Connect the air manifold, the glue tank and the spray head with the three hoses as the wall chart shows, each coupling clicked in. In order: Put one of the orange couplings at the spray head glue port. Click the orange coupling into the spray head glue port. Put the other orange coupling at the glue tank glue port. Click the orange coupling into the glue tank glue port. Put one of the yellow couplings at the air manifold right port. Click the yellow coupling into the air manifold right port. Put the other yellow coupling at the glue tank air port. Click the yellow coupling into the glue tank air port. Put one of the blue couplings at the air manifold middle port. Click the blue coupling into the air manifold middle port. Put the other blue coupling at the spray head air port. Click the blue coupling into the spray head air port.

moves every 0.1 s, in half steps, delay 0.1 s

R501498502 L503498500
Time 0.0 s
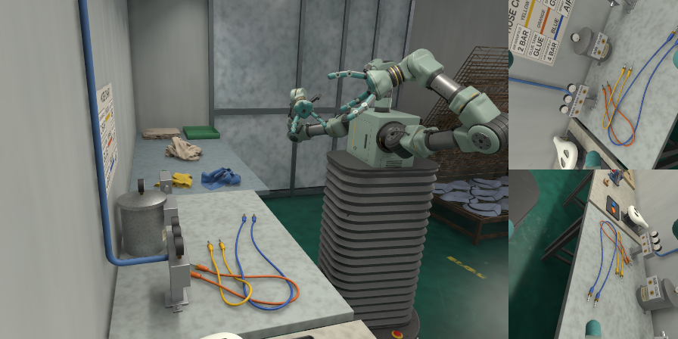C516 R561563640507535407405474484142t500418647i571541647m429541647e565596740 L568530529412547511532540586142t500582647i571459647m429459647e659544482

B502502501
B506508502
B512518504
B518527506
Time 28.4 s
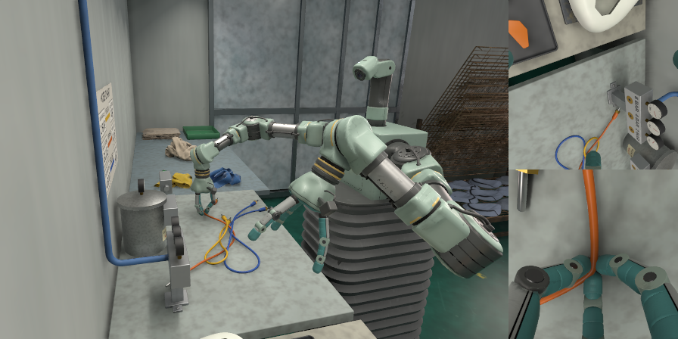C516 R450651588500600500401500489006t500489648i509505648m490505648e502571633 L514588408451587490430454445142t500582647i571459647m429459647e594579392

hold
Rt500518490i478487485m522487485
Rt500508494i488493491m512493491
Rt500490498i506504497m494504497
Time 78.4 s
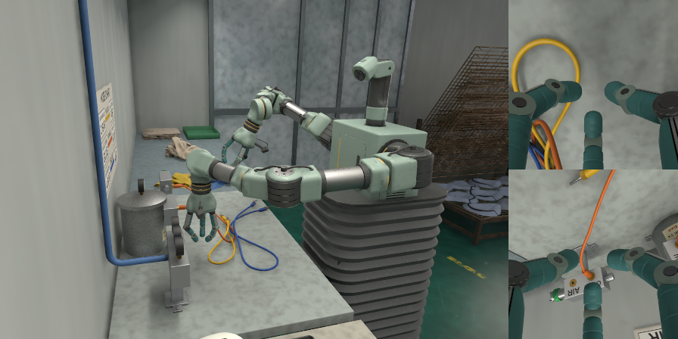C516 R479597580453588497439466428031t500476647i520511646m479511647e522540650 L460635503500600500417500444025t500521647i518490647m482490647e520578464

hold
hold
R505496496 L503496497
R505498493 L503496495
hold
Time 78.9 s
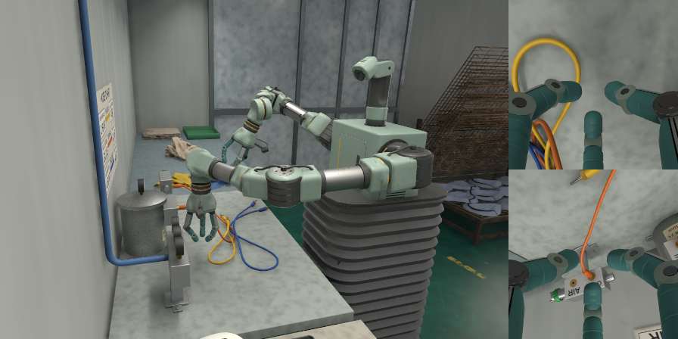C516 R479597580453588497439466428031t500476647i520511646m479511647e522540650 L460635503500600500417500444025t500521647i518490647m482490647e520578464

hold
hold
hold
L509502495500492500500
L516508491500484500500
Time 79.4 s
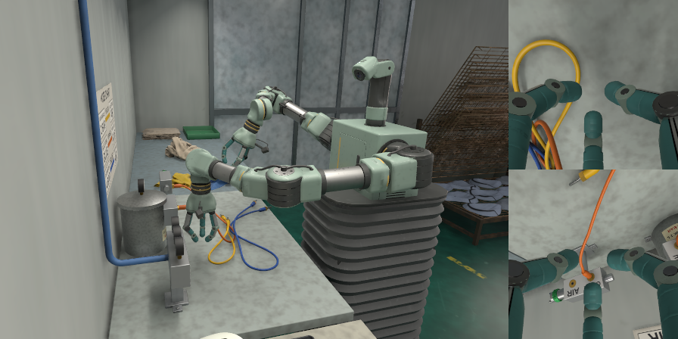C516 R479598580453588497439466428031t500476647i520511646m479511647e521540650 L460635502500600500417500444025t500521647i518490647m482490647e520578464

L524516485500472500500
L530522482500464500500
L533526480500458500500
L534526479500456500500
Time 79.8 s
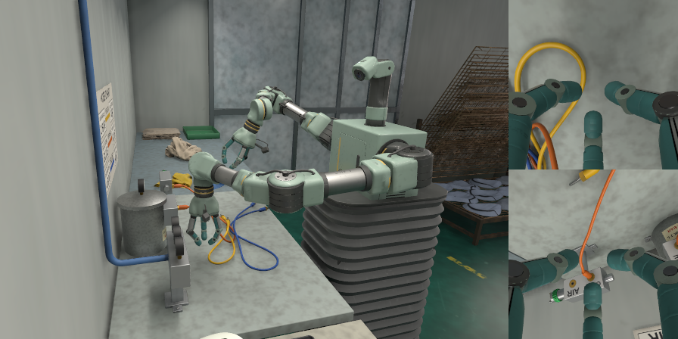C516 R479598580453588497439466428031t500476647i520511646m479511647e521540650 L463638501500600500426500433025t500521647i518490647m482490647e521581460

L534526479500456500500
L533524480500458500500
L528524484500466500500e513520476
L522524489500474500500e510514484
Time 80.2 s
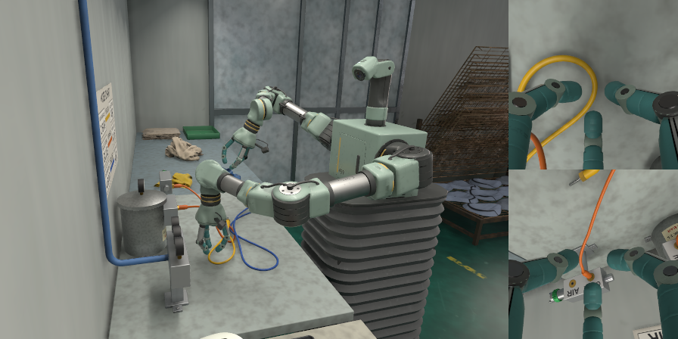C516 R479597580453588497439466428031t500476647i520511646m479511647e521540650 L469643497500600499449499414025t500521647i518490647m482490647e525588452

L515528493500484500500e506510492
L509532495e504514499
L505532496500496500500
L503530497
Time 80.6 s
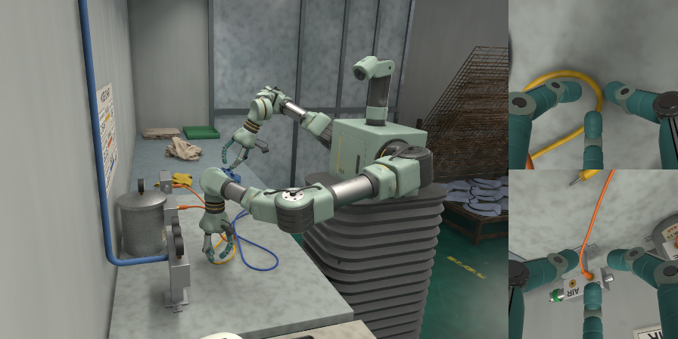C516 R479598580453588497439466428031t500476647i520511646m479511647e521540650 L471649495500600499457499410025t500521647i518490647m482490647e526590451

L504520499
L503508500
hold
hold
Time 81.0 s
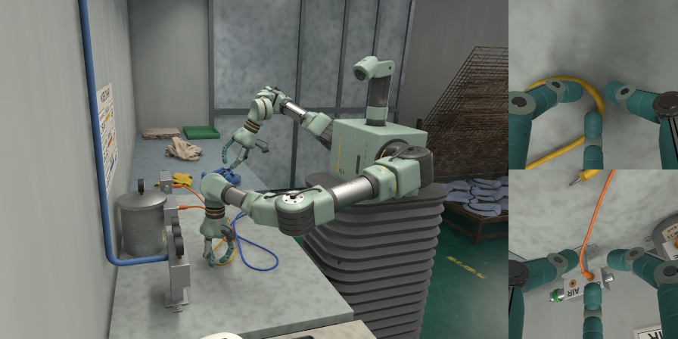C516 R479597580453588497439466428031t500476647i520511646m479511647e521540650 L472652495500600499458499409025t500521647i518491646m482490647e526591451

L501502502t500495500i498500501m503502500
L502498506t500494500i497500501m504502500
L502500509t500494500m504502500
L501504507t500494500i496500501m504503500
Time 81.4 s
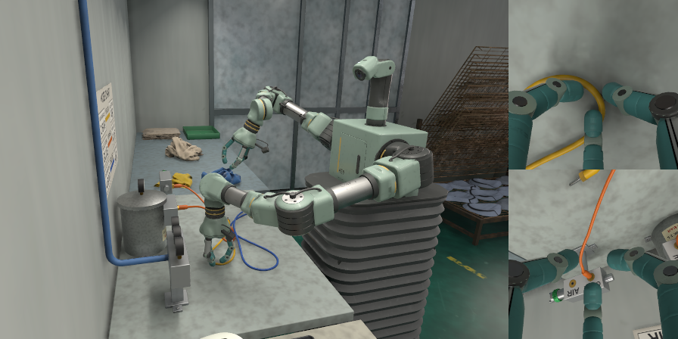C516 R479598580453588497439466428031t500476647i520511646m479511647e521540650 L472652496500600499458499409019t500516647i517491646m485491647e526591452

Lt500494500i496502500m504503500
L504500502t500494500i496503500m504503500
R504496499 L504500502t500499500i495503500m505503500
Lt500500499i495503500m505503500
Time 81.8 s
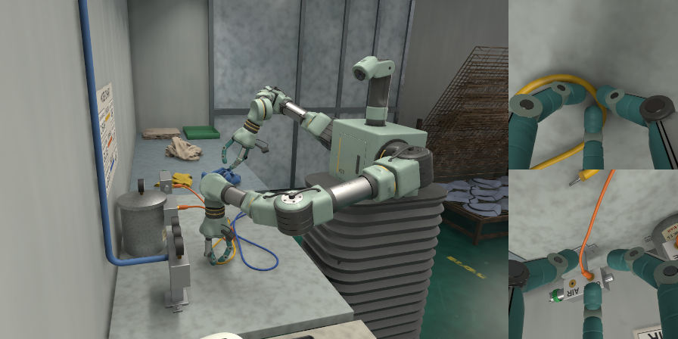C516 R479597580453588497439466428031t500476647i520511646m479511647e521540650 L471652497500600499458499409011t500511648i513492647m488493647e526591452

Li494504499m506503499
Li494504499m506503499
Li494504499m506503499
L503500497i494504499m506503499
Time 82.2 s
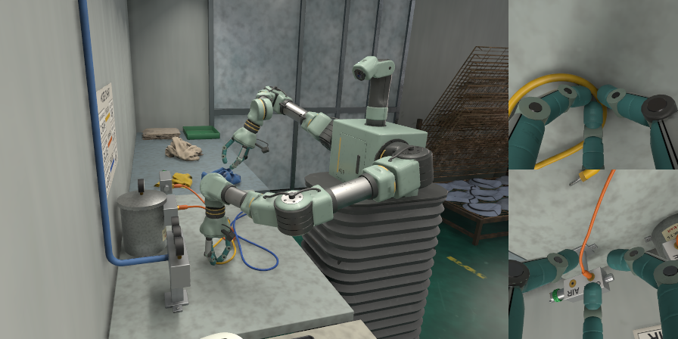C516 R479597580453588497439466428031t500476647i520511646m479511647e521540650 L471652497500600499458499409005t500513647i508495647m493496647e526591452

L503498492i494504499m506504499
L504498483500498500500i494504499m506504499
L507498468500492500500t500494498i494504496m507504496
L511498454500486500500t500487494i486508490m515509490
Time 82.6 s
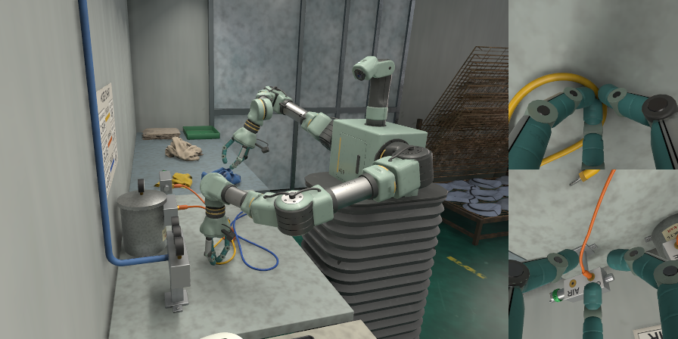C516 R479597580453588497439466428031t500476647i520511646m479511647e521540650 L472652497500600499458499409002t500514648i506497649m495497649e526591451

L515498437500480500500t500482491i479512484m521512484
L517498425500474500500t500482490i478513484m523513483
L517498415500470500500
L517498409500468500500
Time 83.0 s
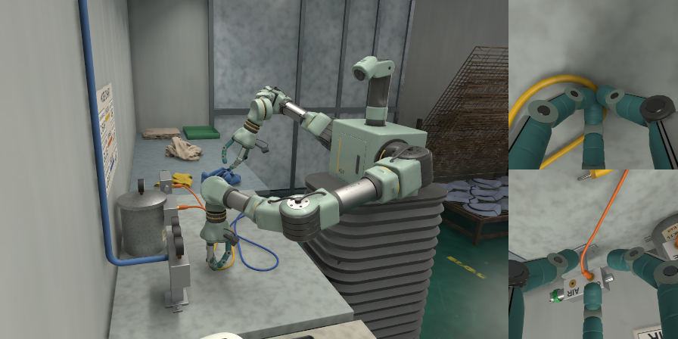C516 R479597580453588497439466428031t500476647i520511646m479511647e521540650 L473652487500600499468499405000t500512647i505497648m495497648e529592444

L519498402500466500500i479512484
L521498398500464500500
L521498392500464500500
L521498392500466500500
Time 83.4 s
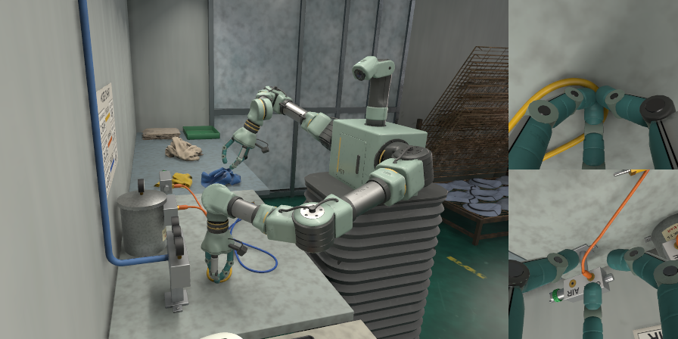C516 R479597580453588497439466428031t500476647i520511646m479511647e521540650 L476652468500600500491500400000t500511647i505497648m495498648e538592430

L523498391500470500500
L526498391500474500500
L528498392500480500500
L530498393500484500500
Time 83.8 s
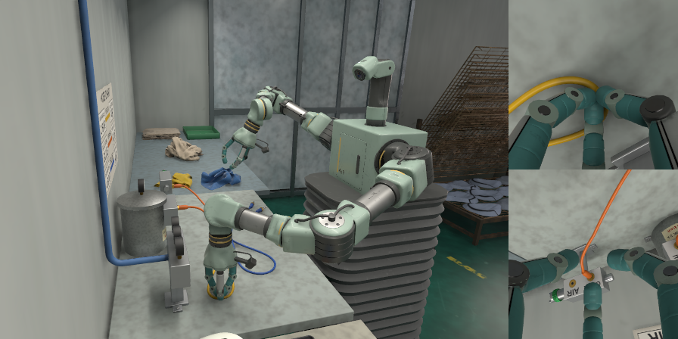C516 R479597580453588497439466428031t500476647i520511646m479511647e521540650 L480652449500600500509500400000t500511647i505497648m495498648e546592420

L531498397500488500500
L530498403500492500500
L526498420500494500500
L519498439
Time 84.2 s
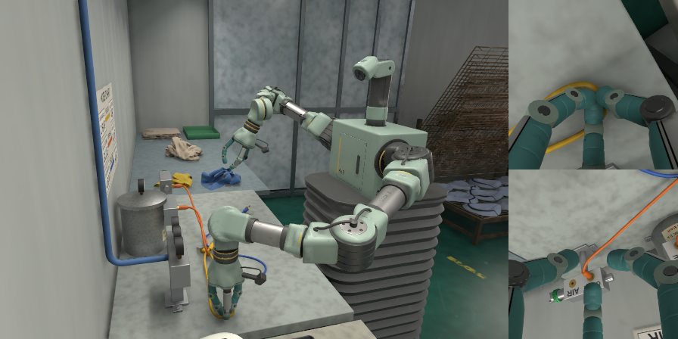C516 R479597580453588497439466428031t500476647i520511646m479511647e521540650 L485652432500600500516500401000t500511647i505497648m494497648e554591412

L511498464
hold
hold
hold
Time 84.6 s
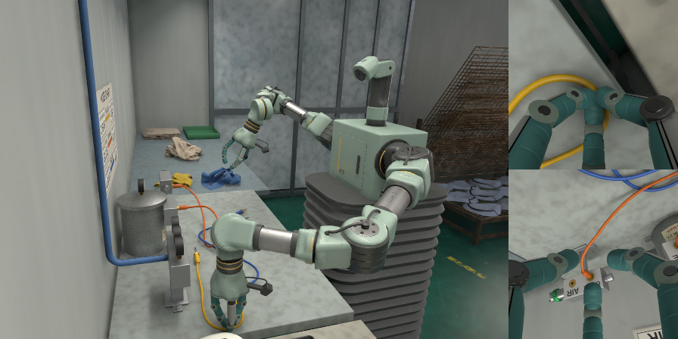C516 R479597579453588497439466428031t500476647i520511646m479511647e521540650 L486652425500600500517500401000t500511647i505498647m494498648e555590411

hold
hold
L503498503
L501498504
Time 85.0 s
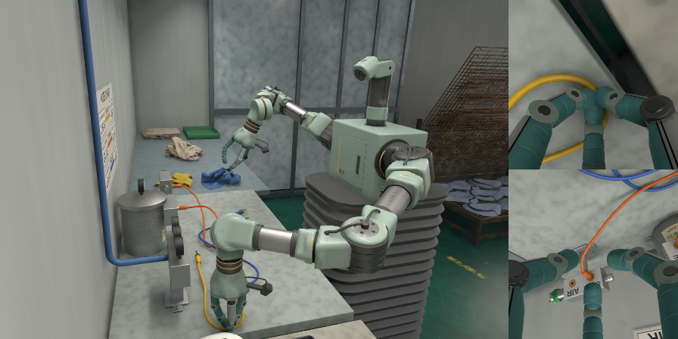C516 R479597580453588497439466428031t500476647i520511646m479511647e521540650 L486652426500600500517500401000t500511647i505498647m494498648e555590411

hold
hold
hold
hold
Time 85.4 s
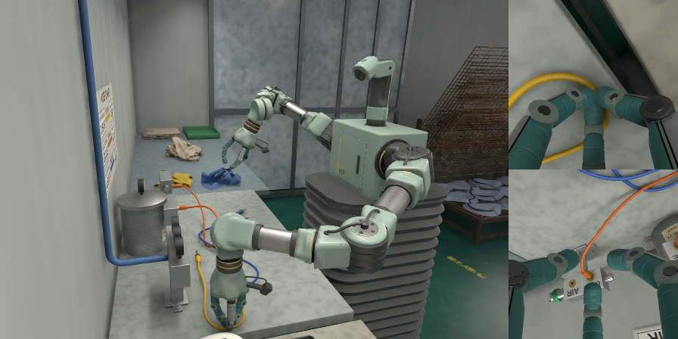C516 R479597580453588497439466428031t500476647i520511646m479511647e521540650 L486652426500600500517500401000t500511647i505498647m494498648e555590411

L501476502t500486492i481510486m520511485
L501452504498502501500t500495496i493503493m508504492
L497420515498506507500t500508499i509494498m492495497
L492406531496514514500t500513501i515491500m485491499
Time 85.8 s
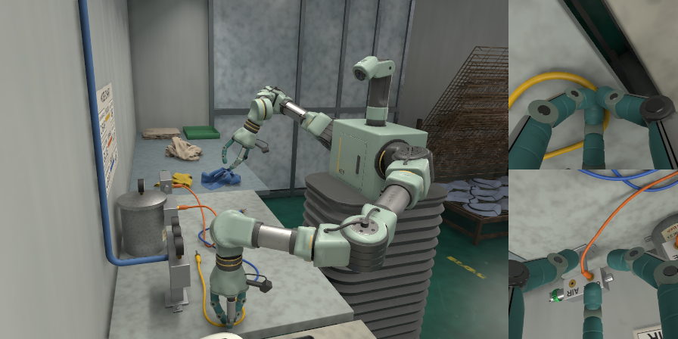C516 R479597579453588497439466428031t500476647i520511646m479511647e521540650 L486647427500600500516500401000t500511646i505497646m494497647e555587410

L483406557494526526500t500513501i516490501m485490500e500474494
L474416580490536538500t500507501i510494501m490494501
L470426594485542544500
L467428599482544544500
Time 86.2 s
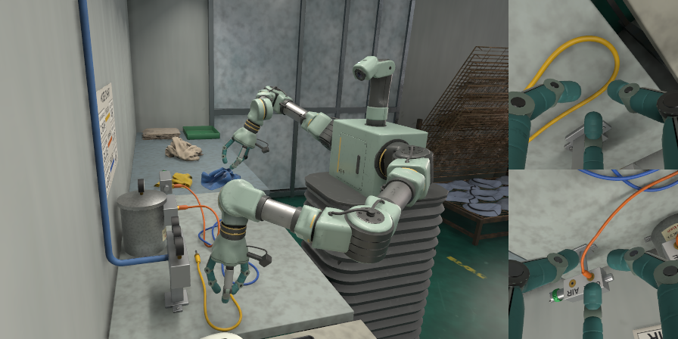C516 R479597580453588497439466428031t500476647i520511646m479511647e521540650 L482632437483598497501497400031t500524647i520488646m480489646e555583409

L466432602480544535500
L463438608481544527500
L459450609481542511500
L456460611483542496500
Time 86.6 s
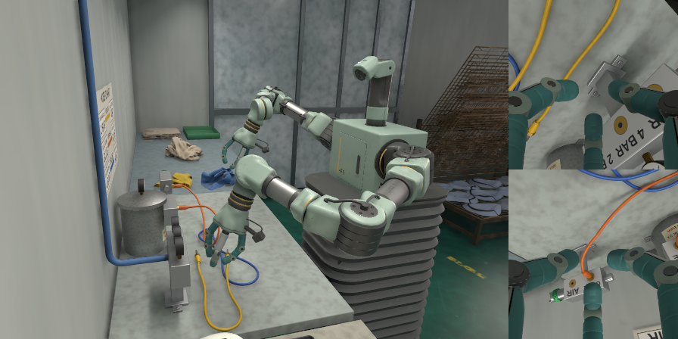C516 R479597580453588497439466428031t500476647i520511646m479511647e521540650 L476622452463593493479485403032t500524647i520488646m479489646e551580412

L454472613488542476500
L454482613494544463500
L454498613498544454500
L454514610499546453500
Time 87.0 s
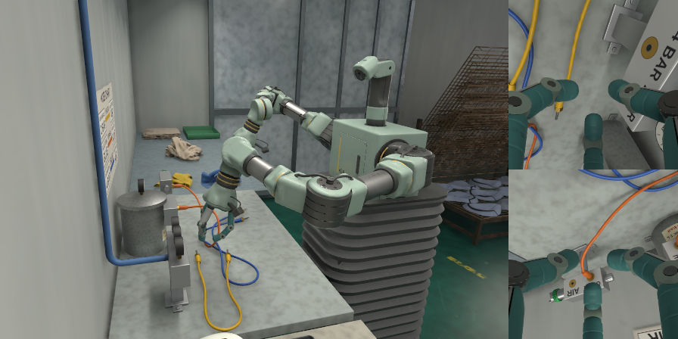C516 R479597580453588497439466428031t500476647i520511646m479511647e521540650 L467616475473596495450482415032t500524647i520488646m479489646e532569433

L458536604500548460500
L461554596501550467500
L470570578502546480500
L477576562501540489500
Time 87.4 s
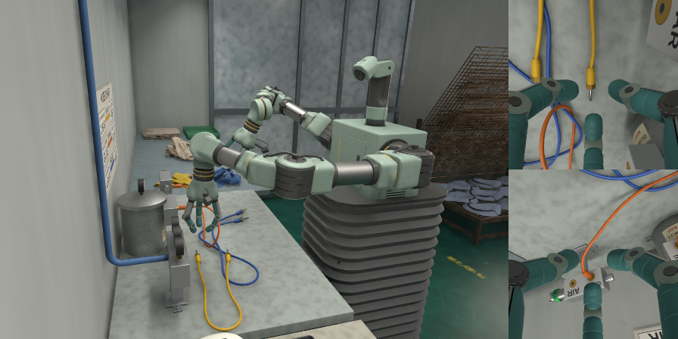C516 R479597580453588497439466428031t500476647i520511646m479511647e521540650 L460623494497600499425498434032t500524647i520488646m479489646e521569459

L484566540500530497500
L491548526500522500500
L496526514500512503500
hold
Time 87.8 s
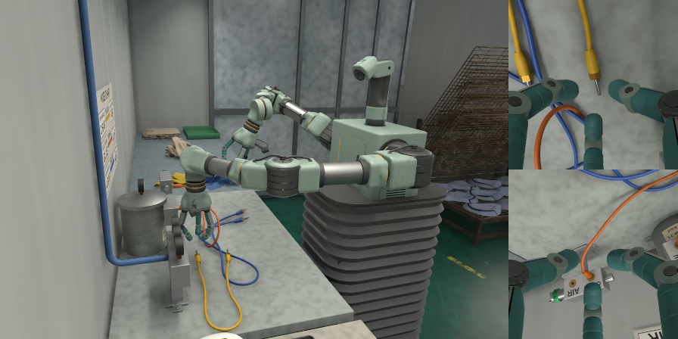C516 R479597580453588497439466428031t500476647i520511646m479511647e521540650 L457635501501600500414500449032t500524647i520488646m479489646e519574468

hold
hold
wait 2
L505496496
L506496495
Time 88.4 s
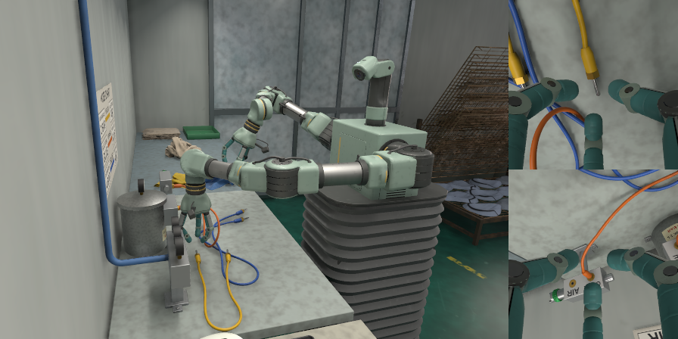C516 R479597580453588497439466428031t500476647i520511646m479511647e521540650 L456635502500600500413500450032t500524647i520488646m479489646e519574468

hold
hold
hold
L509518492501508502500t500502500i503499501m498498501
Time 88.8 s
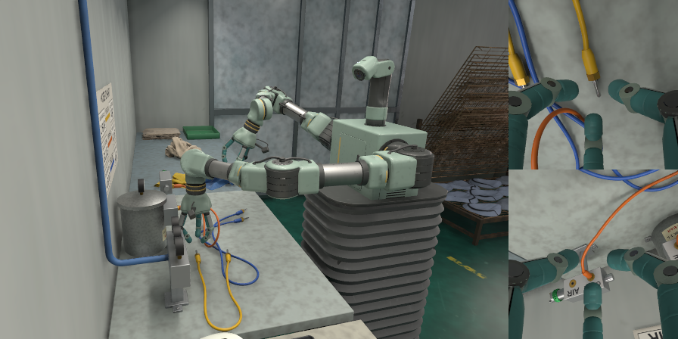C516 R479597580453588497439466428031t500476647i520511646m479511647e521540650 L457635501500600500414500450032t500524647i520488646m479489646e519574468

L517538486501514502500
L522558479500518503500t500502500i502499500m498498500
L520558480500518503500
L517554486500514503500
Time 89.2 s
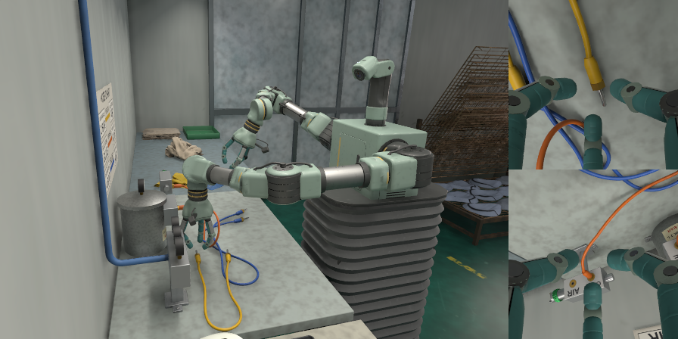C516 R479597580453588497439466428031t500476647i520511646m479511647e521540650 L459642499499600500410499457036t500526647i523487647m478487647e521580462

L511542491
L507534496
L504528499500502500500
L504518499
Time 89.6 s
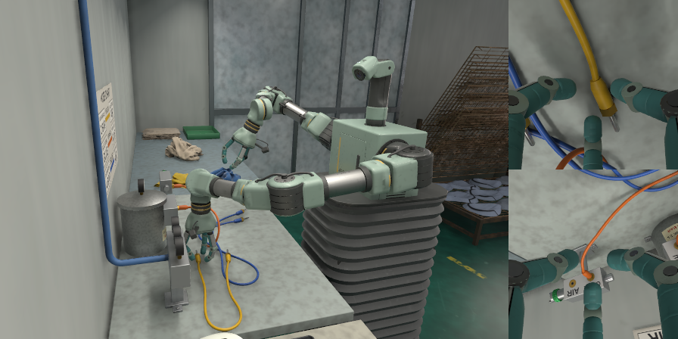C516 R479597580453588497439466428031t500476647i520511646m479511647e521540650 L460650498498600500408498461037t500526647i523487646m477486647e522584461

hold
hold
Lt500495500i497501500m503502500
Lt500494500i496502500m504503500
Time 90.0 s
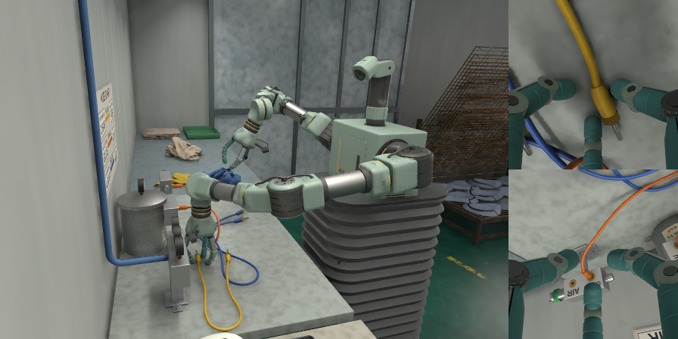C516 R479597580453588497439466428031t500476647i520511646m479511647e521540650 L460652498498600500408498462036t500525647i522487646m477487646e522585462

hold
Lt500494500i497502500m504503500
Lt500494499i497502500m504502500
Lt500497499i497502500m504503500
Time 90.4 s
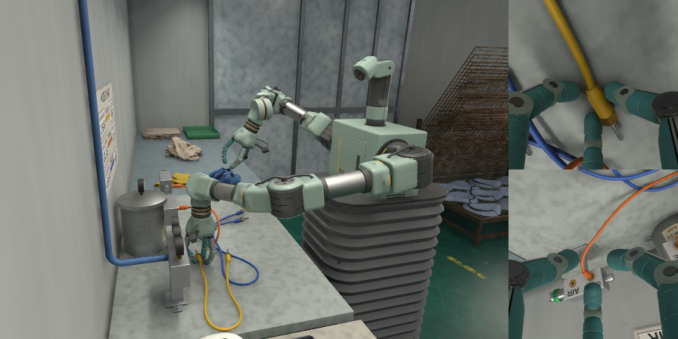C516 R479597580453588497439466428031t500476647i520511646m479511647e521540650 L460652498498600500408498462025t500518647i518489646m481489647e522585462

Lt500501500i496502501m500501500
Li496502500m499500500
Li496502500
L502500499i495503500
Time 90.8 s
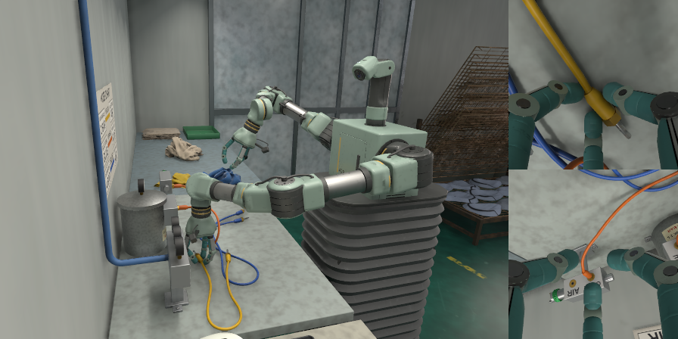C516 R479597580453588497439466428031t500476647i520511646m479511647e521540650 L460652498498600500408498462022t500519647i514491647m481489647e522585461

Li496503500
Li496503500
Li498502500
Lt500486493i484510489m517510491
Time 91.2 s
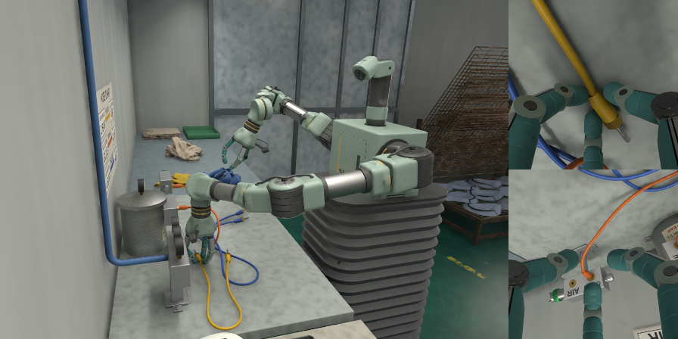C516 R479597580453588497439466428031t500476647i520511646m479511647e521540650 L460652497498600500408498462020t500519647i511493647m481489647e522585462

Lt500473484i470518474m532519477
Lt500469480i467520468m535520471
Lt500476486i477515480m522515483
hold
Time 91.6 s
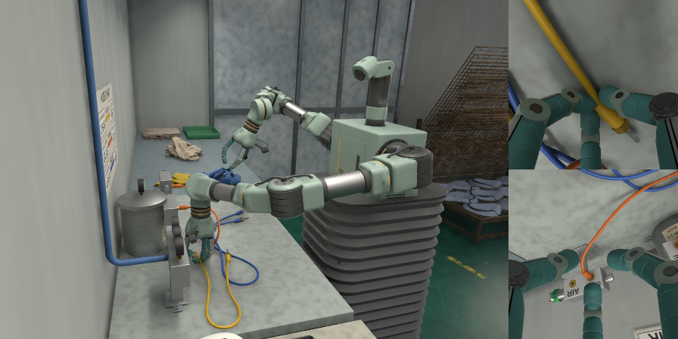C516 R479597580453588497439466428031t500476647i520511646m479511647e521540650 L460653498498600500408498462004t500514645i503496642m493493641e522585462

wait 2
Li478514481
Lt500484492i486510489m512511491
Lt500498498i503500499m498502500
Lt500508502i516493504m487496505
Lt500510501i519492504m486496504
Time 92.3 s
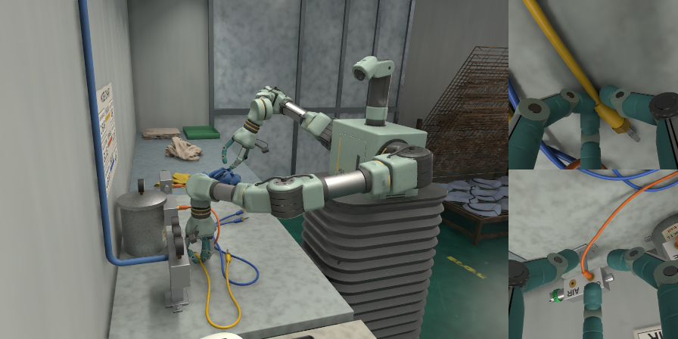C516 R479597580453588497439466428031t500476647i520511646m479511647e521540650 L460652498498600500408498462010t500517645i506494643m491491643e522585462

Lt500509501i520491504m487496504
Lt500505501i508496502m494498502
Lt500501501m497499501
Lt500499500m498499501
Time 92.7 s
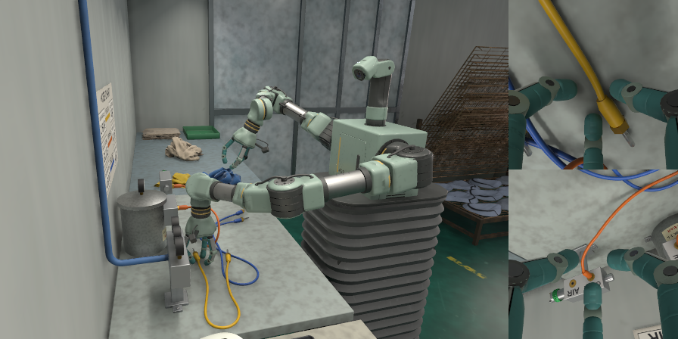C516 R479597580453588497439466428031t500476647i520511646m479511647e521540650 L460652498498600500408498462033t500525647i522488646m479488647e522585462

L503498500500498500500
L501498504500494500500
L498498513502488499500
L494498518502482499500m499499500
L493498519500478497500
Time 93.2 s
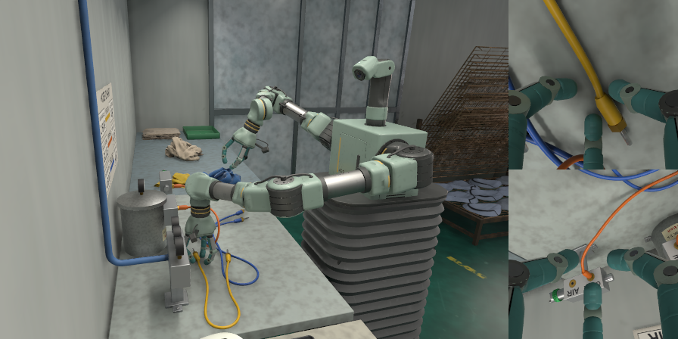C516 R479597580453588497439466428031t500476647i520511646m479511647e521540650 L459652499499600500410499456034t500524646i522488647m478488647e521585464

L494500518500478497500
L498500513i499499500m501500500
hold
hold
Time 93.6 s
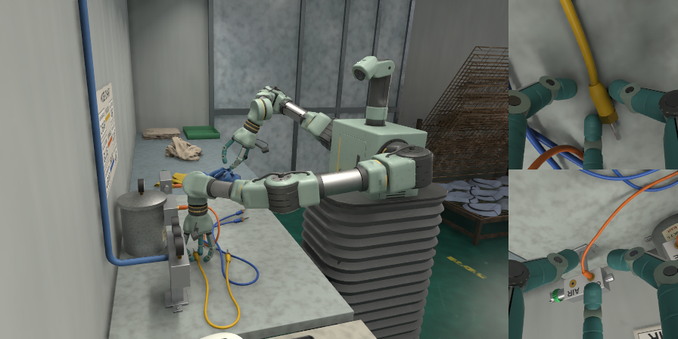C516 R479597580453588497439466428031t500476647i520511646m479511647e521540650 L458652502500600500415500448033t500524646i522488647m479488647e520585469

hold
Li499499500
hold
L502500499500510500500i498500500m500501500
L500500497500520500500
L500500497500524500500m499500500
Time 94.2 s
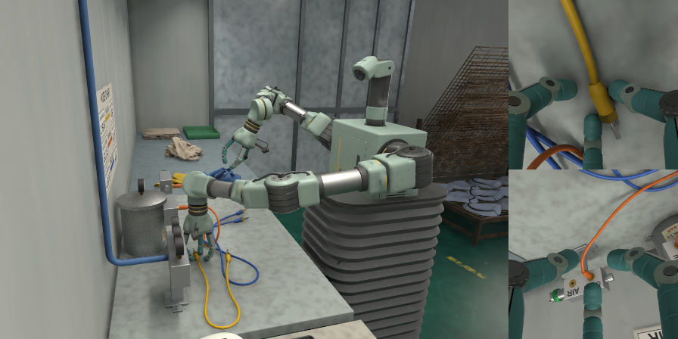C516 R479597580453588497439466428031t500476647i520511646m479511647e521540650 L458652502501600500413501450033t500524646i521487647m479488646e520584470

L499500496501522502500
L500500497501516502500
Li501501501
Lt500500501
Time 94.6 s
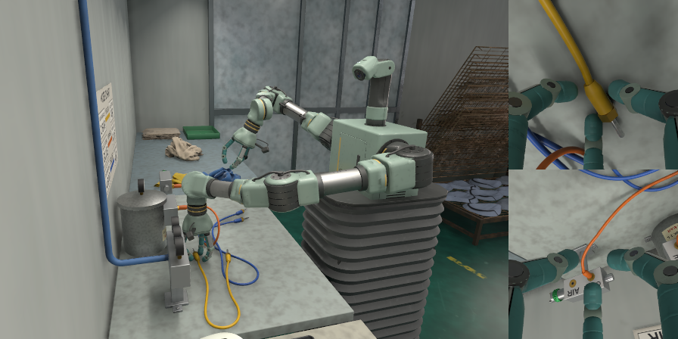C516 R479597580453588497439466428031t500476647i520511646m479511647e521540650 L457652502500600501408501461032t500524646i519487646m479488646e520584470

hold
hold
L503502497t500496500i497504500m503502500
Lt500494500i496504500m504502500
Li496504500m504502500
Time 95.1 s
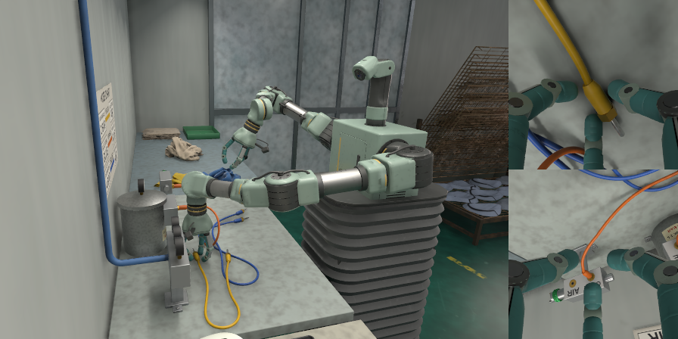C516 R479597580453588497439466428031t500476647i520511646m479511647e521540650 L457652502500600500408500461029t500522647i519488647m480489647e520584470

Lt500494500i495503500m504502500
Lt500499500i495503500m504502500
Lt500493497i492505496m508505497
Lt500479488i476515483m524514484
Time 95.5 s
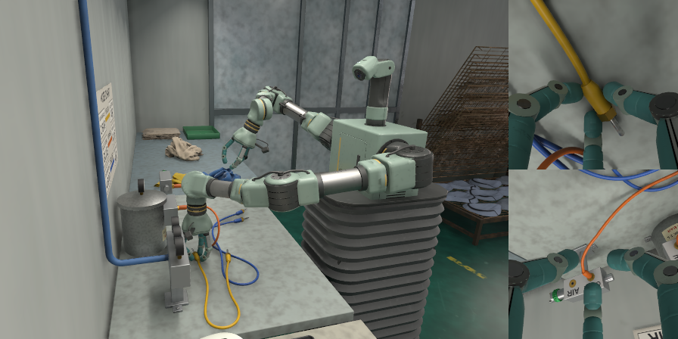C516 R479597580453588497439466428031t500476647i520511646m479511647e521540650 L457652502500600500408500461022t500519648i515491647m483490647e520584470

Lt500467478i464521467m535521469
Lt500464474i464524463m532521468
Lt500463474i471524470m523520477
Lt500465475i473524471m522520478
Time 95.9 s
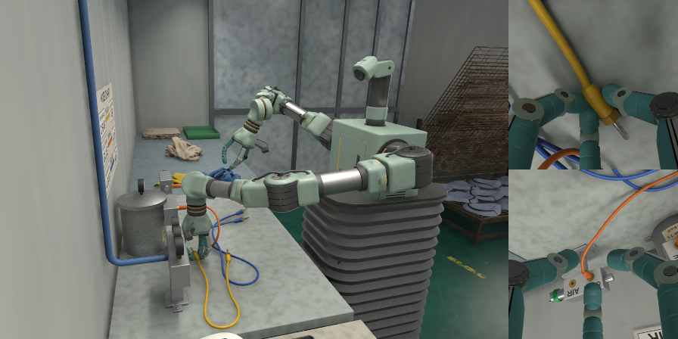C516 R479597580453588497439466428031t500476647i520511646m479511647e521540650 L457652502500600500408500461008t500517646i505492642m495493640e520584470

Li473525471m522521478
hold
Li474525472m522521479
L507496499500498500500
L513476500500490500500t500464474i475526472m521521479e499496493
L520452496500480500500e500486476
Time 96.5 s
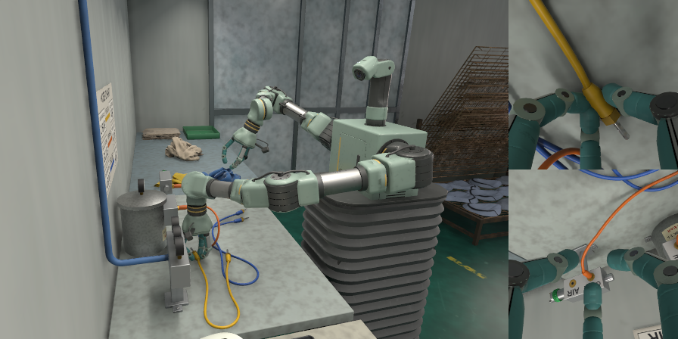C516 R479597580453588497439466428031t500476647i520511646m479511647e521540650 L457652502500600500408500461007t500517646i505492642m495493641e520584469

L528426489500462500500m520522480
L538414480500448497500
L543418471500436497500t500463473i476527472m519522481
L543426461500432497500
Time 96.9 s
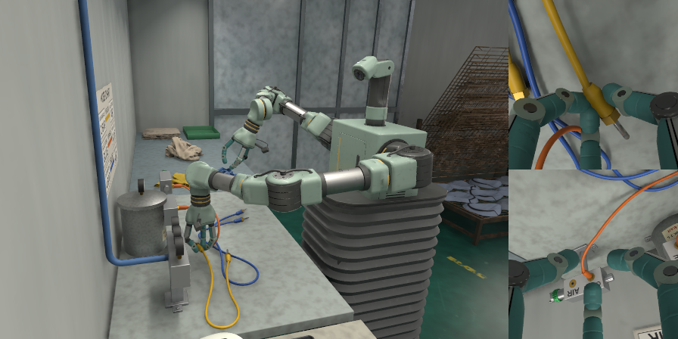C516 R479597580453588497439466428031t500476647i520511646m479511647e521540650 L462640500500600500420500440007t500517646i505492642m495494641e521578459

L540436455500430497500t500463472m518522481
L538440452500430497500
L537448448500428497500i477528473m517522482
L537456442499428496500
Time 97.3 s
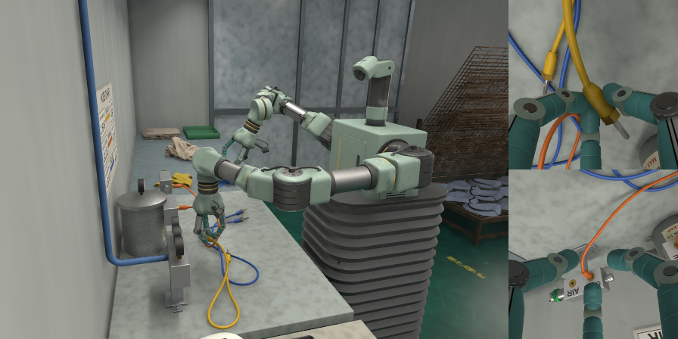C516 R479597580453588497439466428031t500476647i520511646m479511647e521540650 L468629493501600501452501413007t500518646i506493642m495494641e525574448

L534466435499430496500i478528473m516522483
L528476428499432496500t500462471m515522484
L511488430499436498500
L492498438499444498500i479528474m514522485
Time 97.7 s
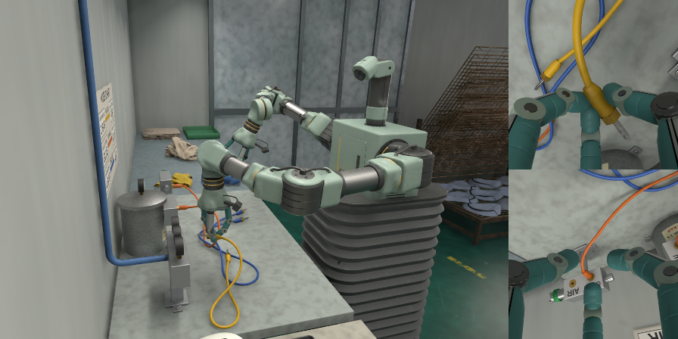C516 R479597580453588497439466428031t500476647i520511646m479511647e521540650 L473624483503600501487501401007t500518646i506493642m495494641e528573440

L476506457499460498500
L468510475499476498500i480529474m513522485
L477506488
L488502495t500462470i480529475m512523486
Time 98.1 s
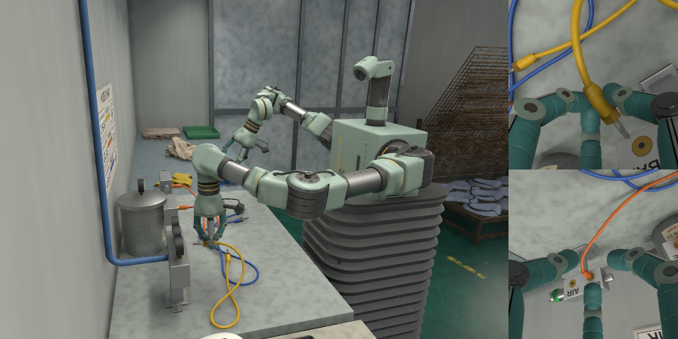C516 R479597580453588497439466428031t500476647i520511646m479511647e521540650 L469625474503600501516501401007t500518646i506493642m495494641e528574440

L500498497
Lm511523487
hold
L502498499500498500500
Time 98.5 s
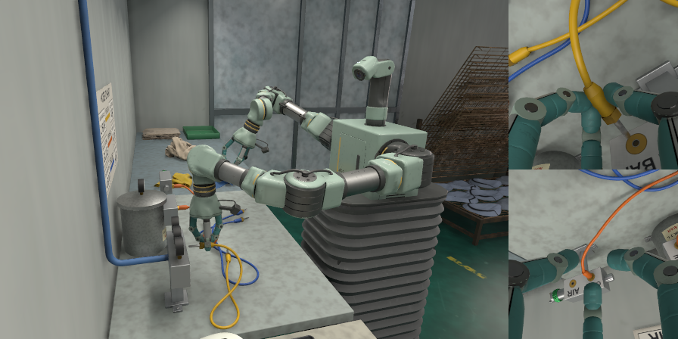C516 R479597580453588497439466428031t500476647i520511646m479511647e521540650 L468626474503600501516500401007t500519646i505494643m494495641e528574440

L495498497
L489498493t501460469i481528476m510523487
L486496493498498501500
L488496492
